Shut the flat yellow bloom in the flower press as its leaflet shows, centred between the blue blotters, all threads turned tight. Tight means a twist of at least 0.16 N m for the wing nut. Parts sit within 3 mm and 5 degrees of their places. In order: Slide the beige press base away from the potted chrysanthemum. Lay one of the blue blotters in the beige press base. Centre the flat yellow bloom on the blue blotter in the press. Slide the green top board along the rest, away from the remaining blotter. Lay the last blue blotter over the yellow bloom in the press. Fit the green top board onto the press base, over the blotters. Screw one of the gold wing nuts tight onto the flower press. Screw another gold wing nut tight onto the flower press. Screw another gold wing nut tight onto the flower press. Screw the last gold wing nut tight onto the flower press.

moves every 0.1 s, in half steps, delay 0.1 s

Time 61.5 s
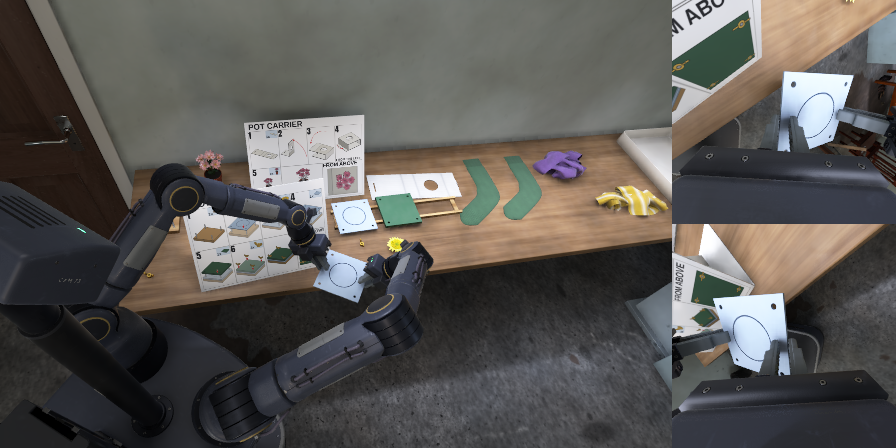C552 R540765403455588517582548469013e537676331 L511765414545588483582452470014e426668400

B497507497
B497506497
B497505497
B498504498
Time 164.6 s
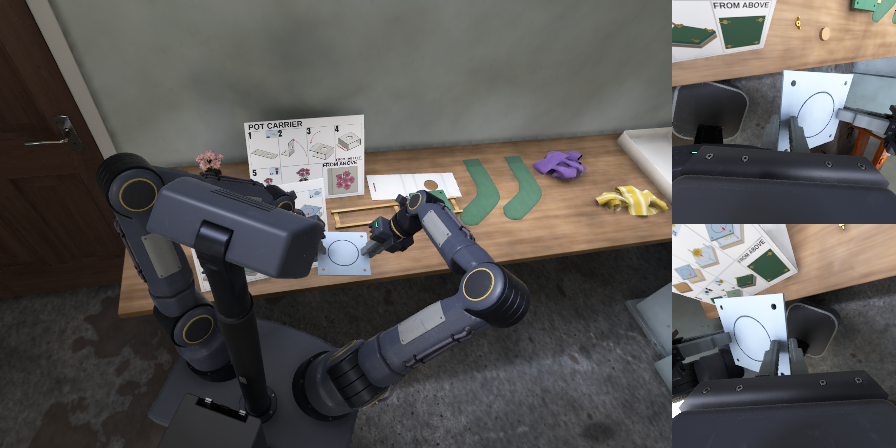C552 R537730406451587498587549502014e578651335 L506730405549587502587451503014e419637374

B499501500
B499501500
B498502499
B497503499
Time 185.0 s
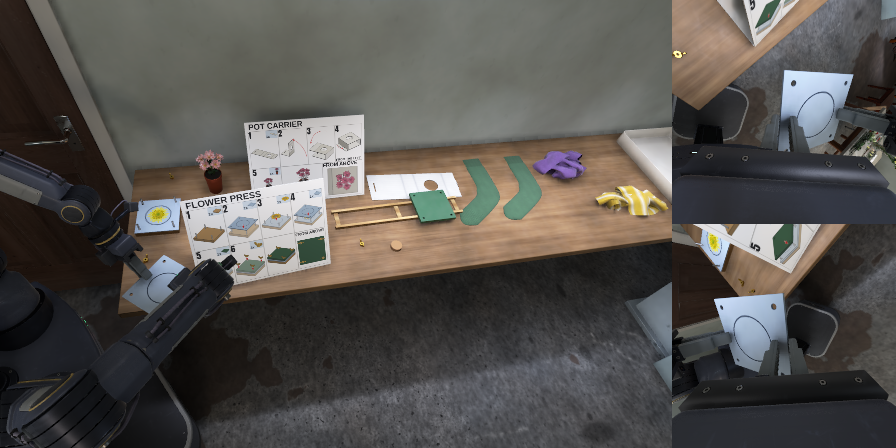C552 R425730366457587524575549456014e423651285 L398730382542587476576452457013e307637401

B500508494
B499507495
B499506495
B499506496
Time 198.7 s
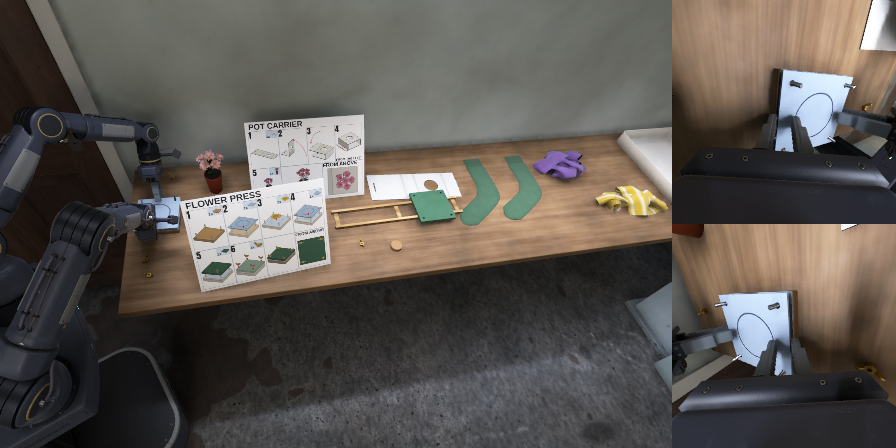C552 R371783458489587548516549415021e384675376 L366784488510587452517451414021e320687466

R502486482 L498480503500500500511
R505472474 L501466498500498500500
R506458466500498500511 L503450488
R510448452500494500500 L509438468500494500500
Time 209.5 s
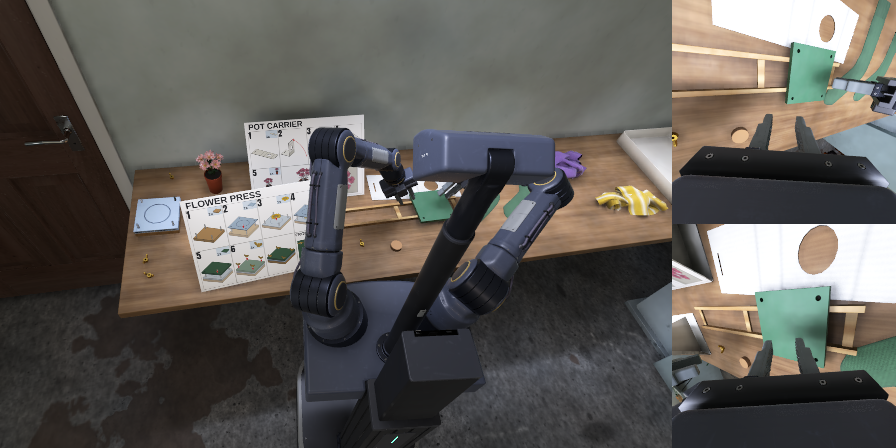C552 R621772501451586490584550518032e658689435 L583760482549587510585450518032e510662432

R550512513 L543562551
R538512509 L533548539
R522508503500502498500 L519528524
R510504500 L508512510
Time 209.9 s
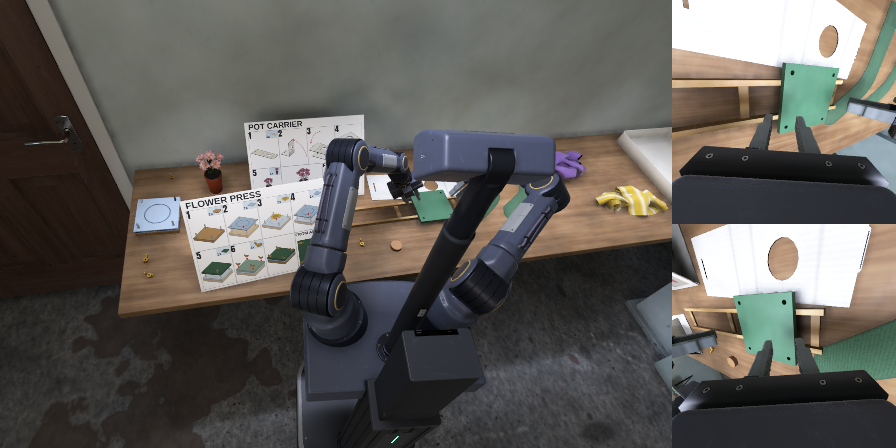C552 R633775504451586490584550518032e659695437 L593774494549587510585450518032e520678441

hold
hold
hold
hold
R490510496 L506510500
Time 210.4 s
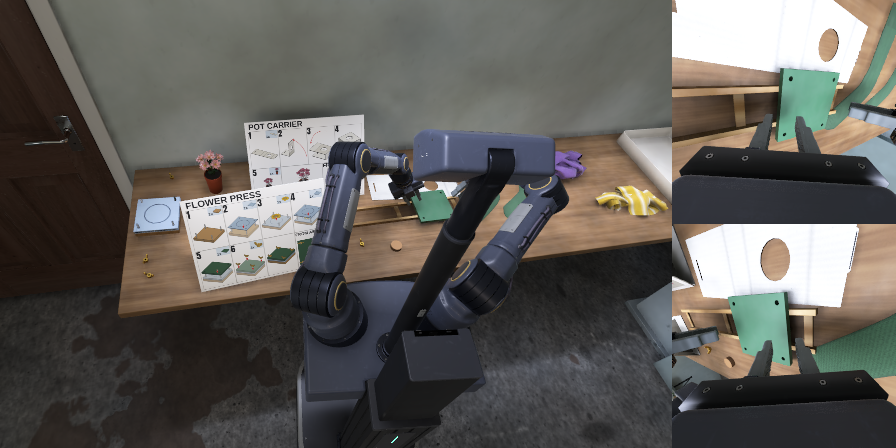C552 R634776504451587490585550518032e659696437 L594776496549587510585450518032e521680442

R484522494 L512522502502502500500
R480532494 L518532502
R476534493e502526510 L520534502
R478530493500498500500 L518532500
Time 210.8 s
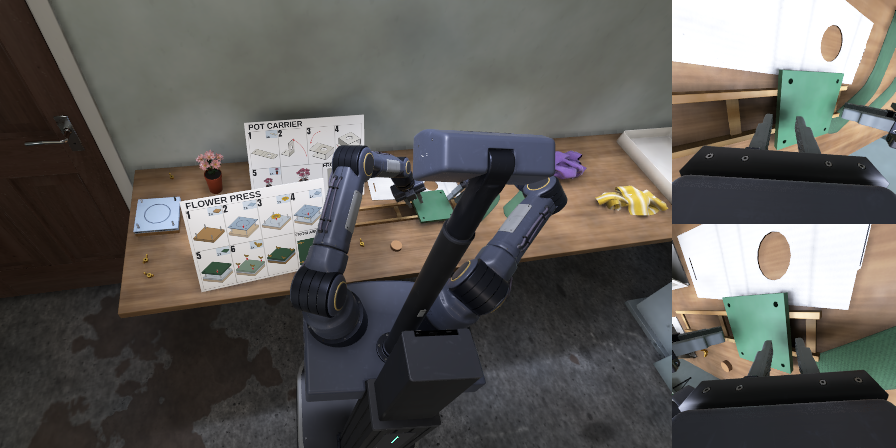C552 R631782504451587490585550518032e659697438 L597782497549587510585450517032e524684444

R482524494 L514524500
R484514496500500500500 L510514500
R486506496500500500497 L508506500500500500497
R488500496 L508502500
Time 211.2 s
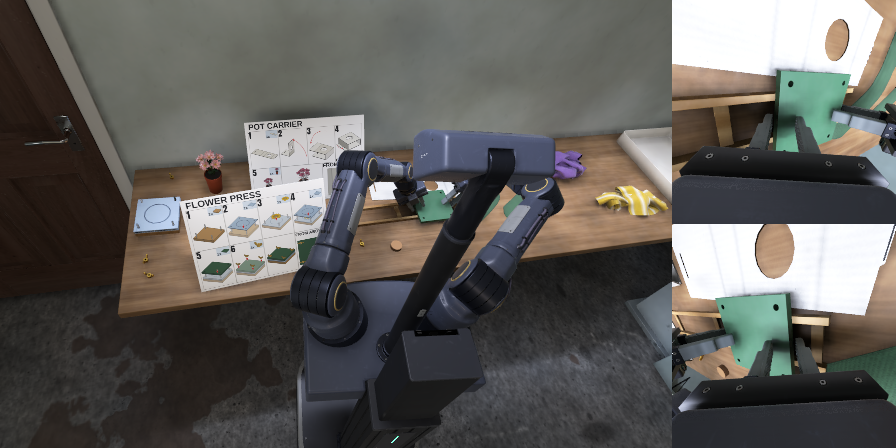C552 R628787503451587489585550518032e659700439 L600786497549587510585450517032e527689445

R492498496 L506498500
L506496498500500500497
L504496498
hold
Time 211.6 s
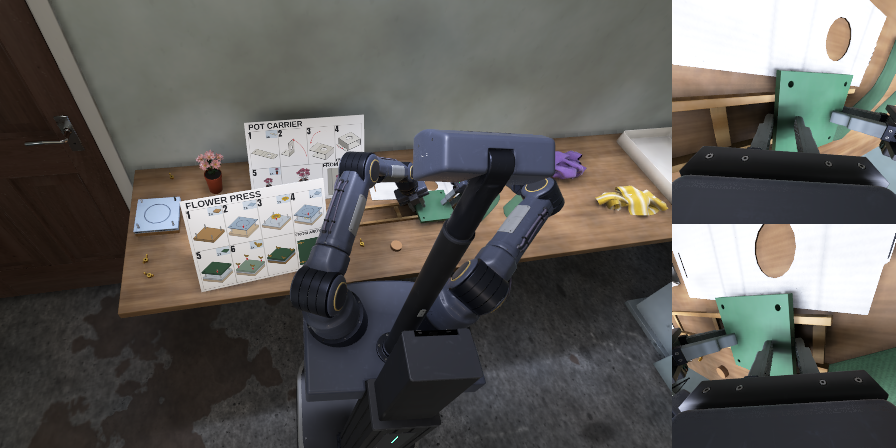C552 R628787503452587490585550518032e659700439 L601787497548587510585451517030e529690445

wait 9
R490492498 L504490498
R490484496 L504482498
R490472496500500502500 L504472496
R490462492 L502462494
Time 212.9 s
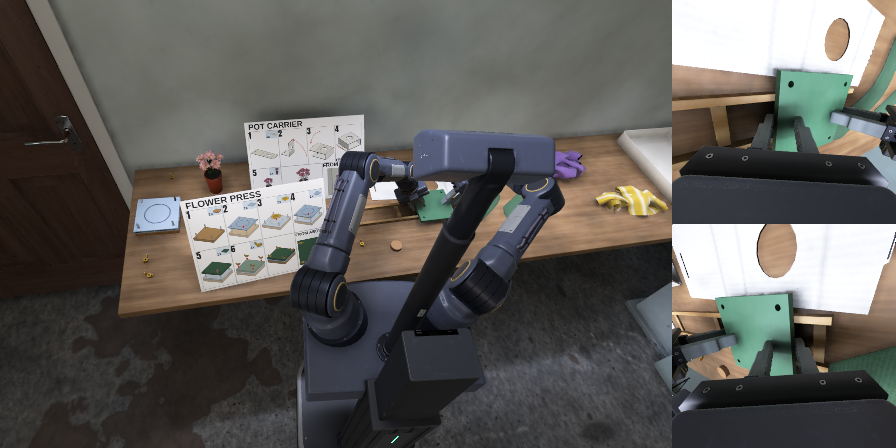C552 R627786503452587490585550518032e659699438 L601786497548587510585451517030e529689444

R486452482500500504500 L498452482
R483442468500500506500 L495442468
R479438451498498508500 L489438452
R473434439498498510497 L483436440
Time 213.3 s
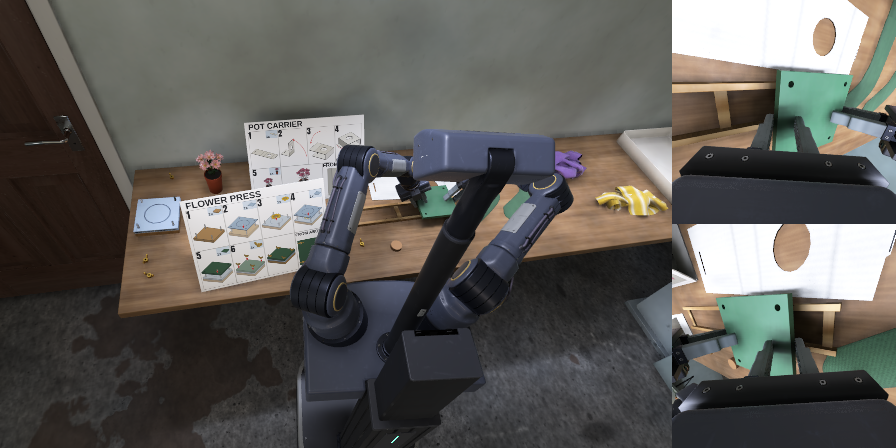C552 R626777499450586490584551517031e660692434 L600777494548587510585451517030e526681441

R472436431498500510500 L480438431
R472440425498500512500 L480442425
R470444421498500512500 L478446421
R470446419498498512497 L478450419
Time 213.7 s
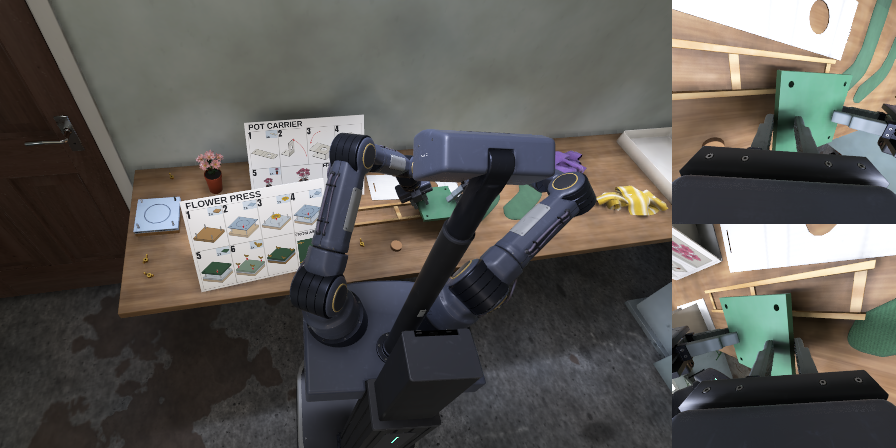C552 R622764485445582489581557517029e664679423 L595764480548587510585450517029e520664433

R468450417498498512500 L476452417500500498500
R466452417498498512497e505458440 L476456417
R470460427498500510500 L478464425
R475468439498500510497 L483472440
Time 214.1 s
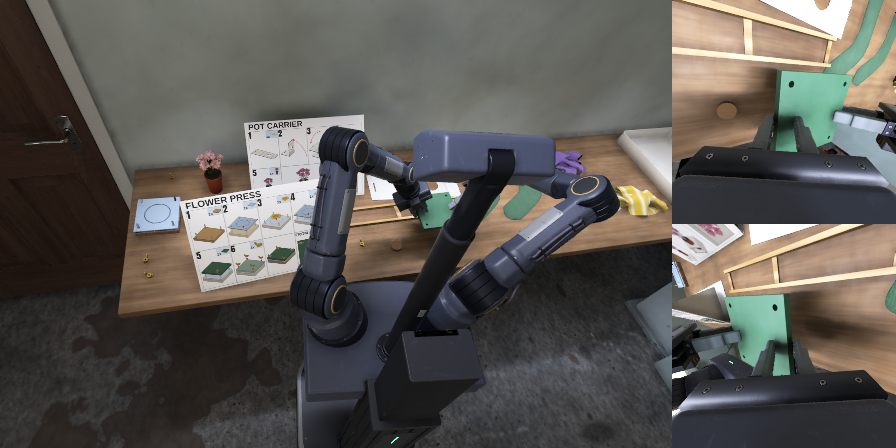C552 R617754469439578488576562516025e665668409 L590754463549586511585450518029e513651421

R481478458 L491482458
R487486478498498504497 L497488478
R490492490 L500494490
hold
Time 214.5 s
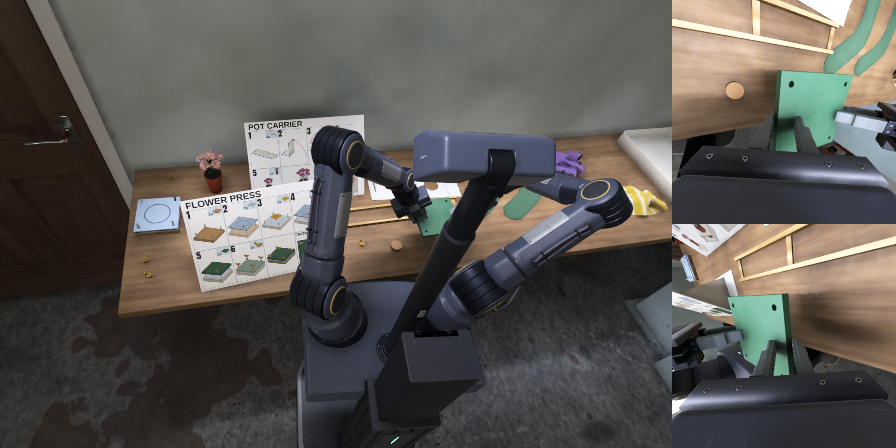C552 R614749460436576487574565515023e664663402 L587750454549587511585450518029e510646414

L502498496
hold
R492496496
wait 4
B499502499
B497506497
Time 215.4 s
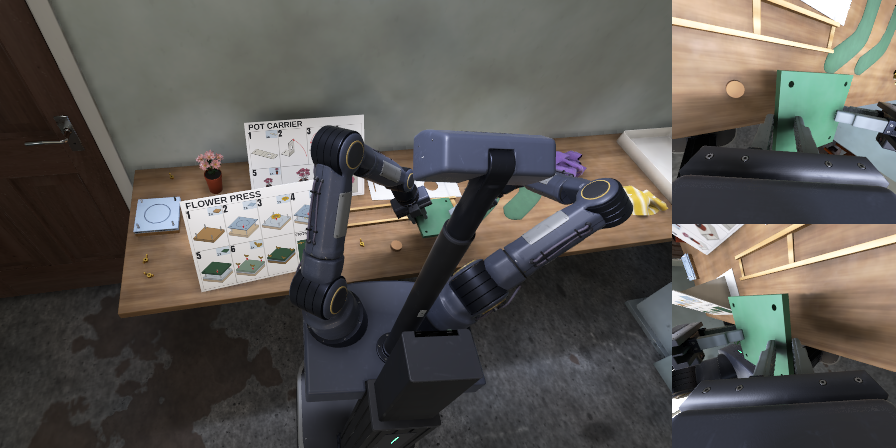C552 R614749459436576487574566515023e664663402 L587750454549587510585450518029e510646414

B495512495
B493517493
B491522490
B488527488
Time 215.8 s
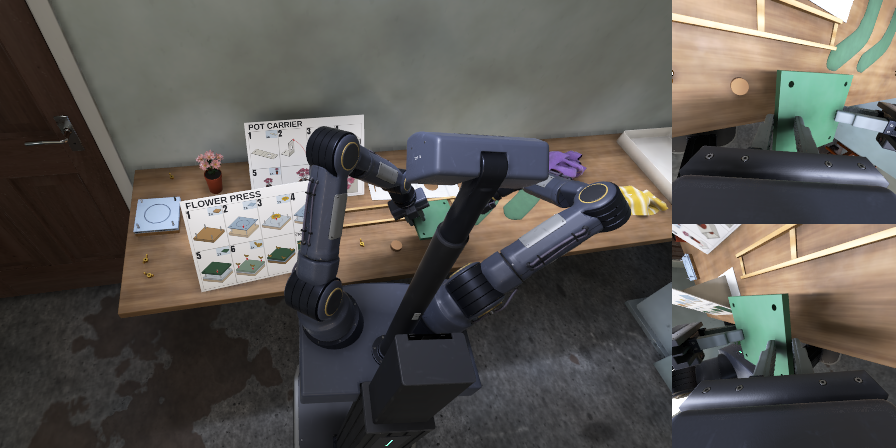C552 R611749456436576488574566514023e660662398 L584750451549587509585450517029e506646412

B486531487
B485535485
B484540482
B482544480
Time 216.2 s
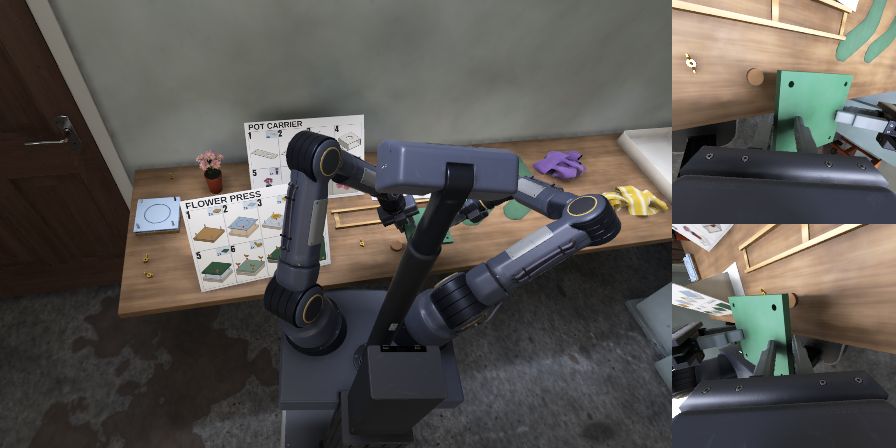C552 R603749447435576490575566511023e649662388 L574750443549587508586450513029e496646408

B480547479
B478550478
B477554476
B476558475
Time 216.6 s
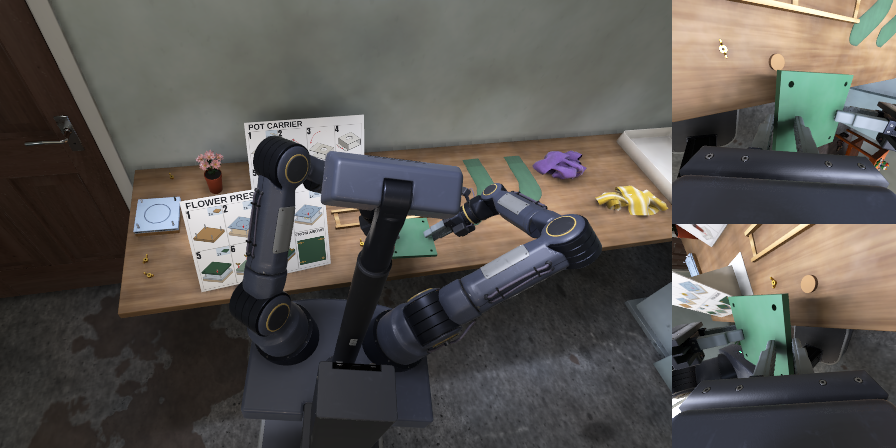C552 R588749434435576494575566507023e631662372 L560750432550587504586450508029e479646402

B476559474
B474563472
B474564472
B474564472
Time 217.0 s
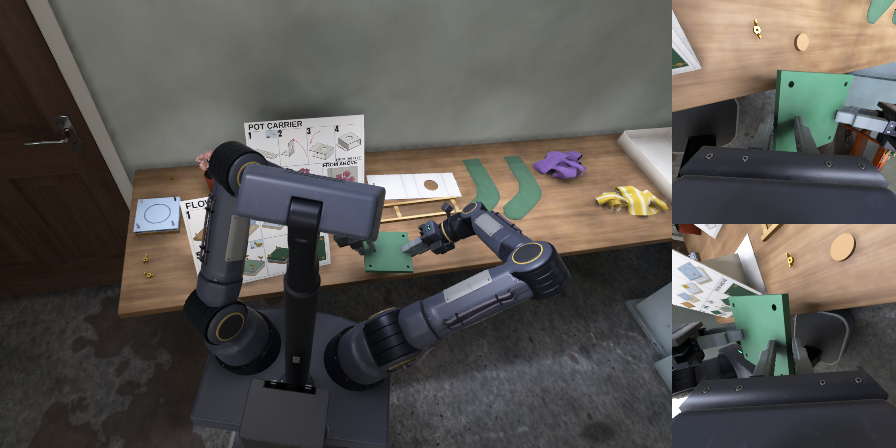C552 R569749419434575500575566500023e606663353 L540750419550587500587450501029e457646396

B473566471
B472567470
B472569470
B472568470
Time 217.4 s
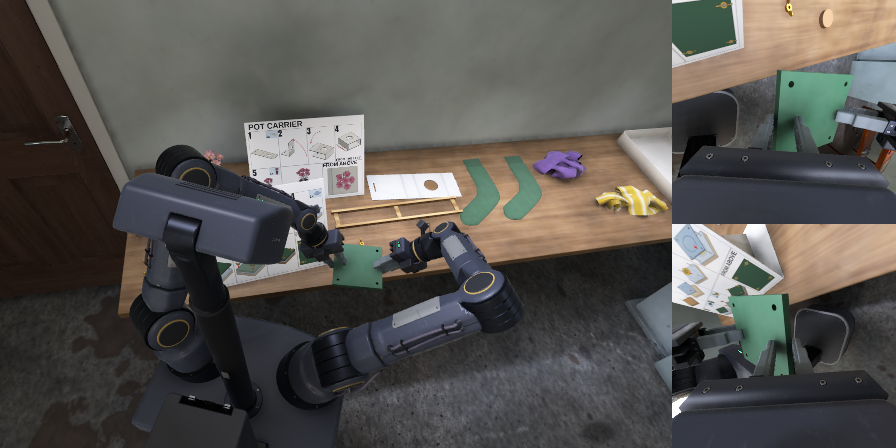C552 R546749404435575505575566494023e577663335 L518750407550587496586450493029e433646391

B472568470
B472567470
B473566471
B474564472
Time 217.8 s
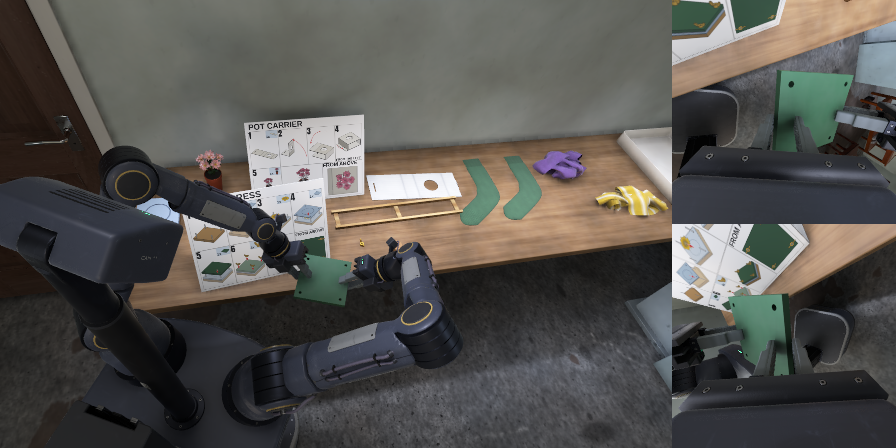C552 R521749391435576511574566487023e546663319 L493750396549587491585450485029e407646388

B475562473
B475561473
B476556475
B477555476
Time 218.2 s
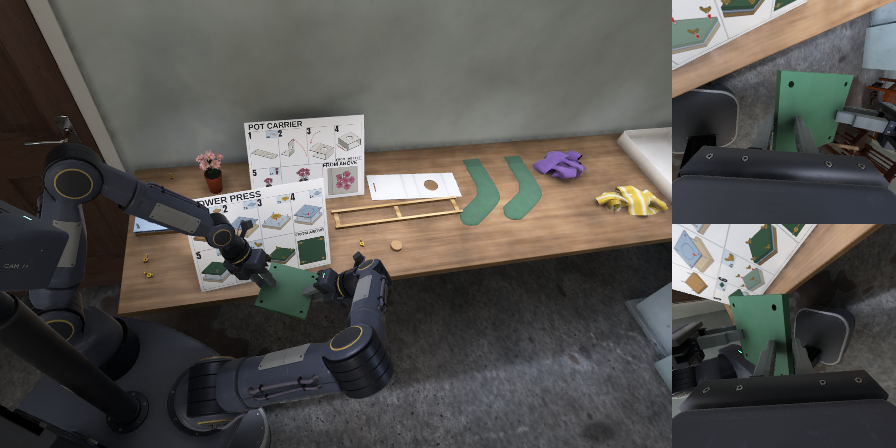C552 R497749381437576517573565481023e516663308 L469750389548587487584450478029e383646388

B479551478
B479549478
B481545480
B483541482
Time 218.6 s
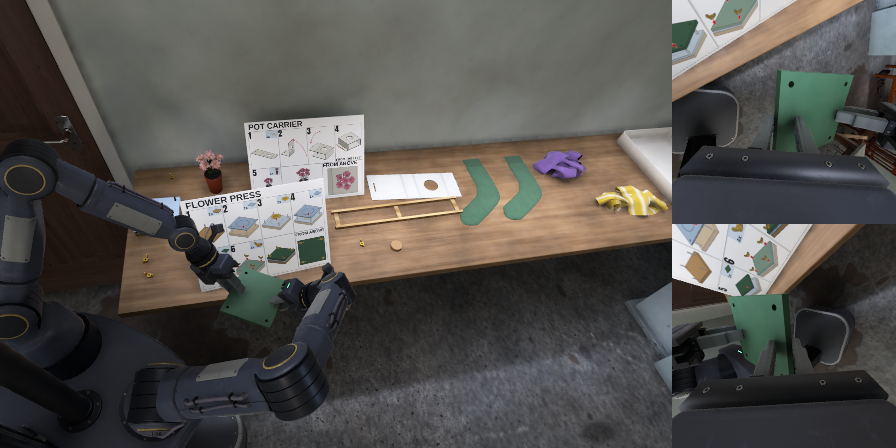C552 R476749375438576521571565475023e490663300 L450750384547587484582450472029e364646389

B485536484
B486532486
B488527488
B490523489
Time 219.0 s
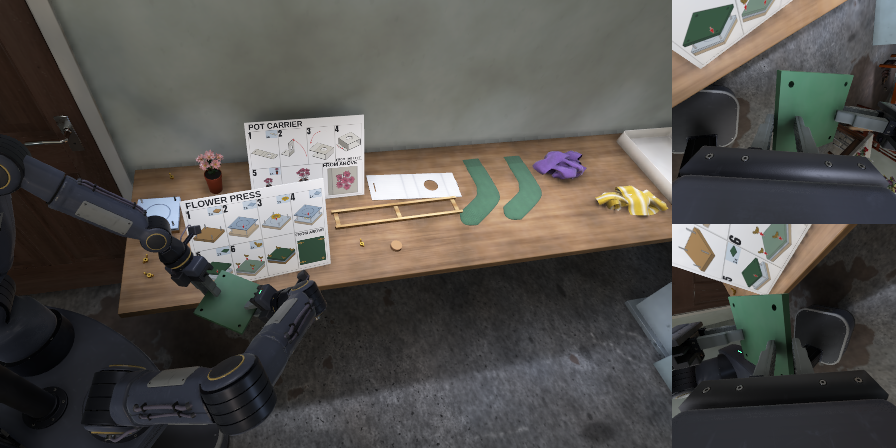C552 R461749371439576524570565472023e471663295 L435750381546587481580450468029e350646391

B493517492
B494513494
B496508497
B498504498
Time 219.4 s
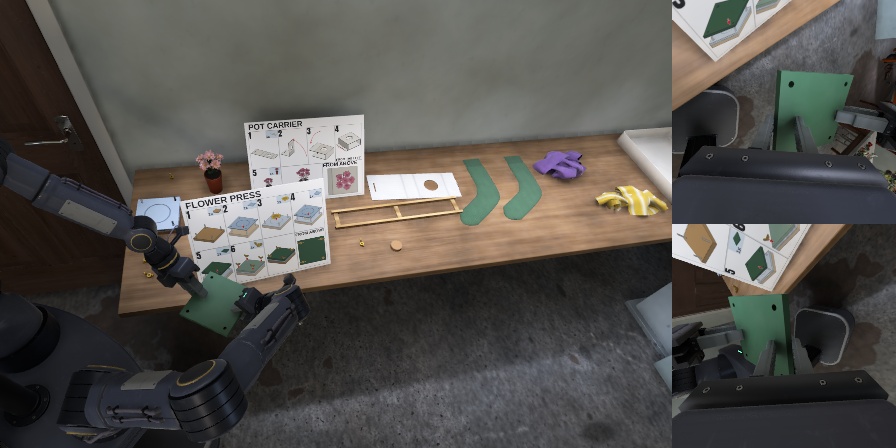C552 R454749369440576526569565470023e462663293 L428750380546587480579450466029e343646392

B499506494
B498515484
B496526472
B495536462
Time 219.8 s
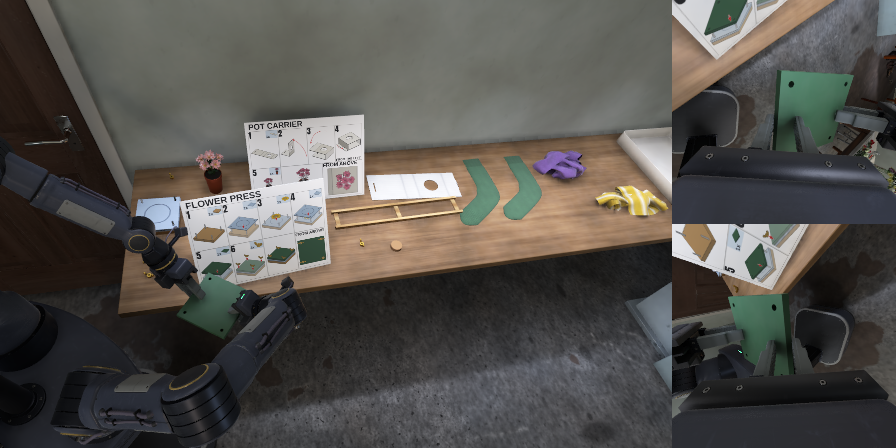C552 R452750367440575528568566468023e457663292 L427750379545587479579450464029e341646393

B494545453
B493553444
B492557439
B492563433
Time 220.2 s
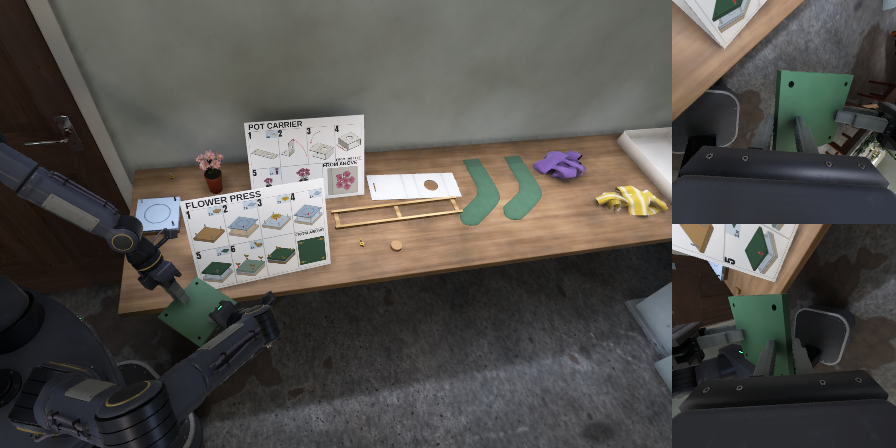C552 R440749360445576535564565459023e435662285 L416750376542587473573450453029e333646401

B492566430
B492565431
B492564432
R495498504 B492562434
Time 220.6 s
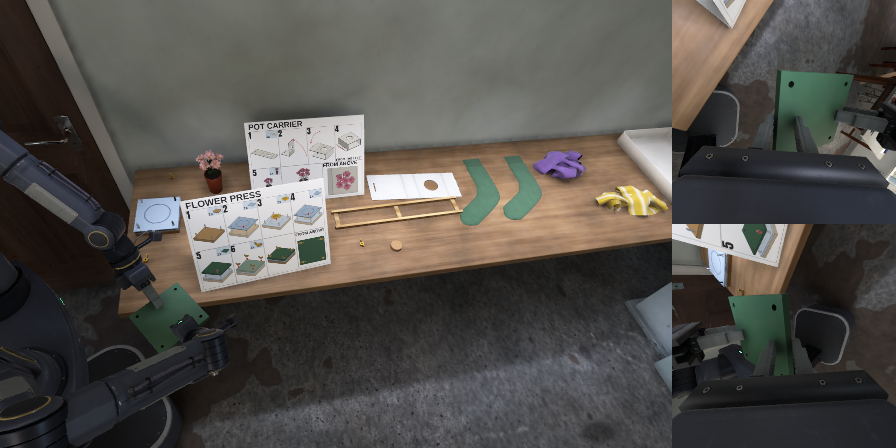C552 R421749353454576546554565447023e401663279 L401750373536587465562450439029e326646415

B493557439
B494550447
B494543454
B495532466
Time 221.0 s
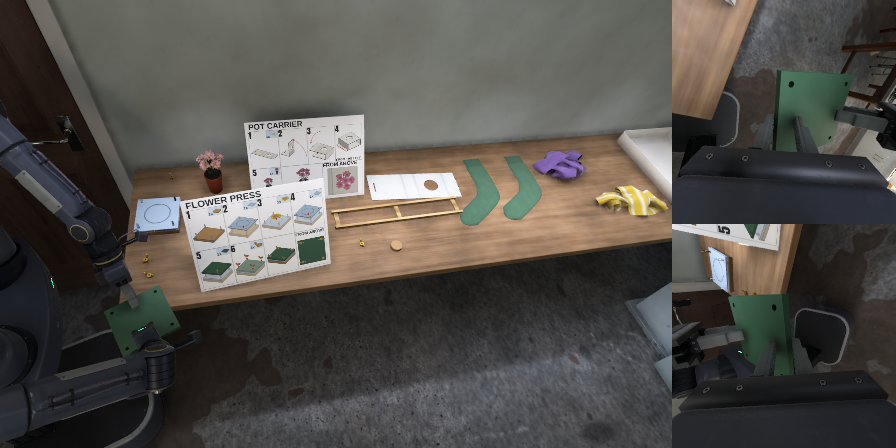C552 R403749349463576554543565438023e370663281 L387750373528587459549450429029e321646428

B496523475
B498512487
hold
hold
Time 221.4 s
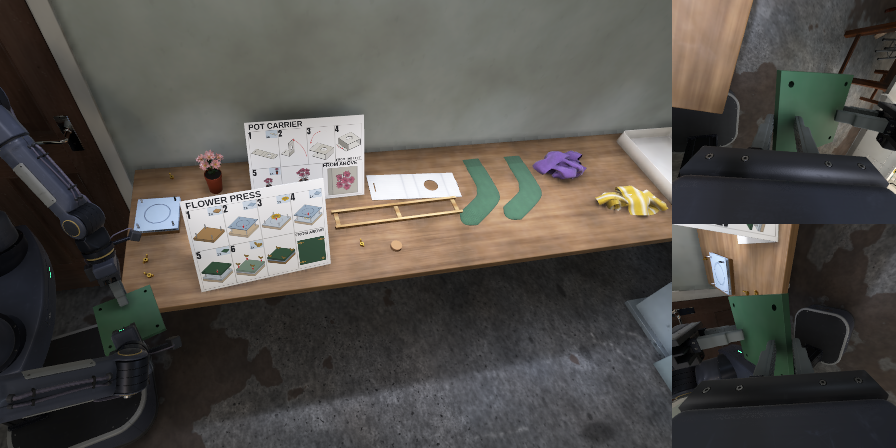C552 R395749349467576557538565434023e357663284 L381750374525587457543450425029e320646434

hold
hold
hold
hold
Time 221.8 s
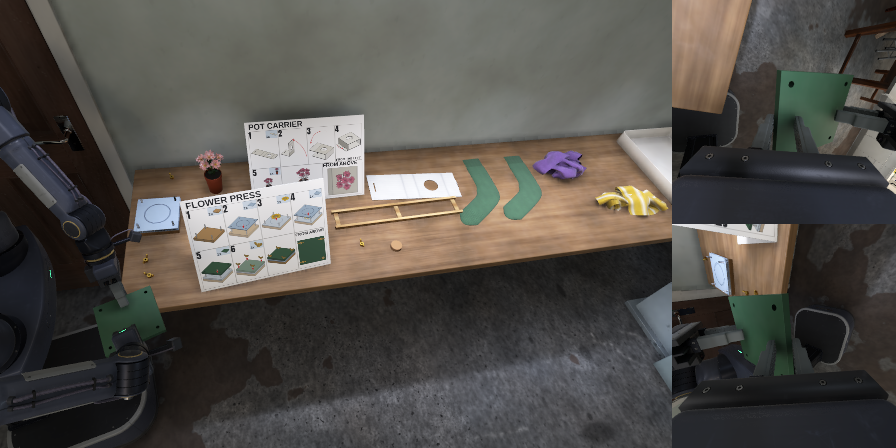C552 R396749349467576557538566435023e357663284 L381750373525587457543450425029e320646434

hold
R497498501500500500500 L497498501500500500500
hold
hold
L498498499500500500497
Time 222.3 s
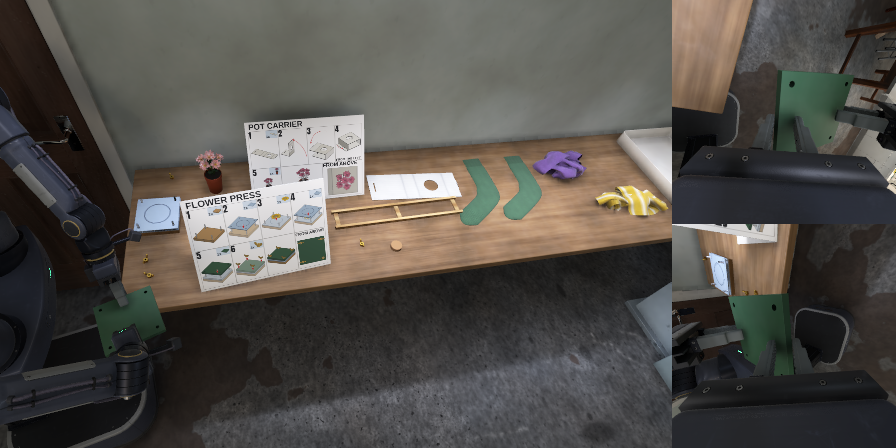C552 R396749349467576557538565434023e357663284 L381750374525587457544450425028e320646434

hold
hold
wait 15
R494500517 L497500514
R490504535500502500500 L495504532501504498500
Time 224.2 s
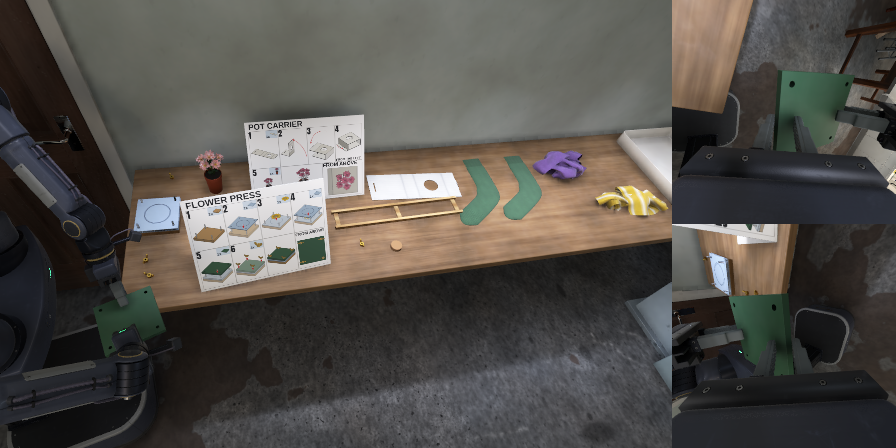C552 R396749349467576557538566435023e357663284 L381750374525587457544450425027e320646434

R485510560500506500500 L491510561501506498500
R481514584500508500500 L491514586500508500500
R479516601500508500500 L490516600500508500500
R479516607500510500500 L489518609500510500500
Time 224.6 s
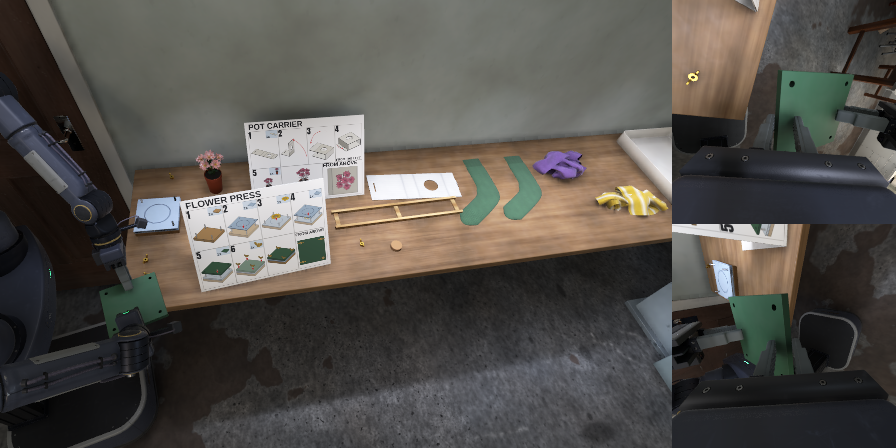C552 R393752363470576558535565433023e360663287 L380753389523587456540450423026e319648444

R477516611500510500500 L488518610500510500497
R479516612501510498500 L491516609500510500500
R479516612503510499497 L492516612500510500500
R479516613502510501500 L492518612501510498500
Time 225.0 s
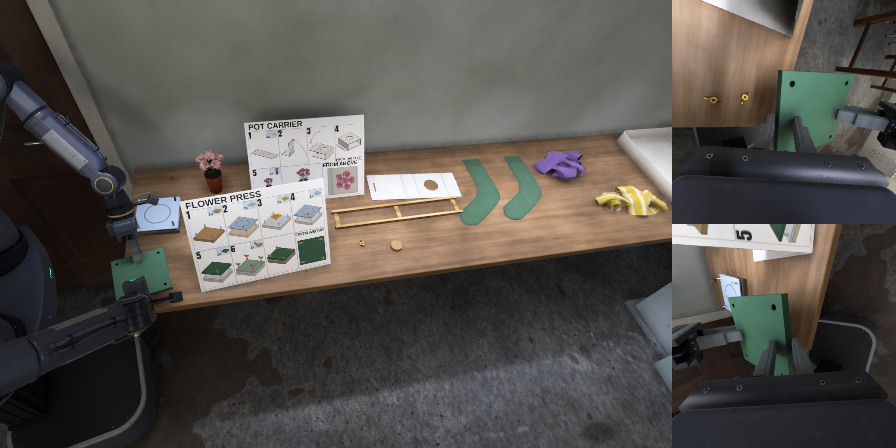C552 R389756386475576560529565430023e369665296 L378757413519587454534450420026e314652460

R479516612500510500500 L491518609501510498500
R479516612500510500500 L491518609500510500500
R479518613502510501500 L490520611500510500500
R479520612503508499500 L491520607500510500497
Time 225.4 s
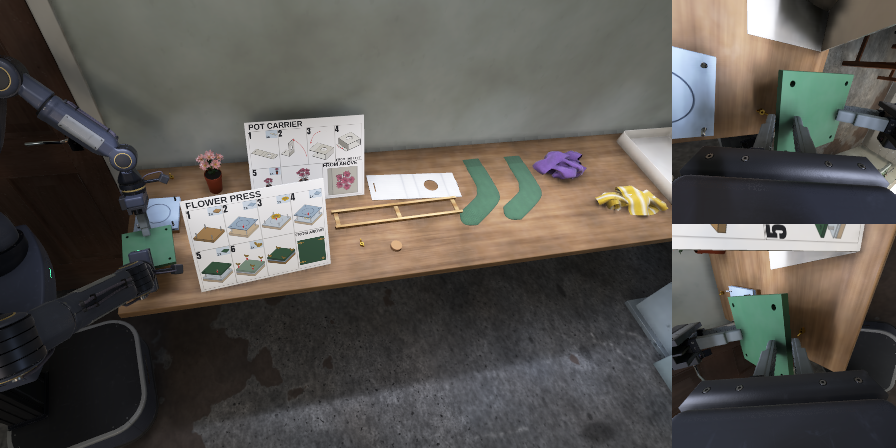C552 R386761410479576562524565428022e379667313 L377761438516587453527450418025e310657472

R481520612501508498500 L491520607500510500500
R480520610500510500500 L492522605500508500500
R479522612502510501500 L490526607502510501500
R478524609503510499500 L489526602500510500497
